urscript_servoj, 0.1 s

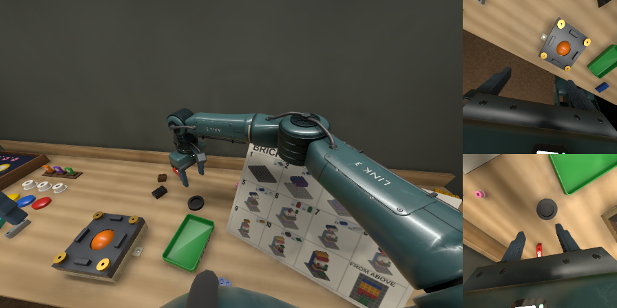R joints 93 -5 -98 55 -83 85 15, 523 65 961, 0 -1 -100, -70 71 0, 61. L joints 144 88 -120 119 104 -110 33, 321 399 1102, 1 -1 -100, 0 -100 1, 110. Torso joints 409. Base. Camera 116 -12 1352, 80 -11 -59, -14 -99 0
servoj([1.6147, -0.0896, -1.7122, 0.9631, -1.4526, 1.4864, 0.2654]) # right
rq_move(113) # right
servoj([2.5216, 1.5364, -2.0926, 2.0820, 1.8195, -1.9128, 0.5839]) # left
rq_move(0) # left
set_torso([0.409])
set_base([0.000, 0.000, 0.0000])

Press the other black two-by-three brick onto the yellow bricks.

servoj([1.6148, -0.0900, -1.7120, 0.9625, -1.4526, 1.4863, 0.2664]) # right
servoj([2.5213, 1.5367, -2.0928, 2.0814, 1.8190, -1.9128, 0.5829]) # left
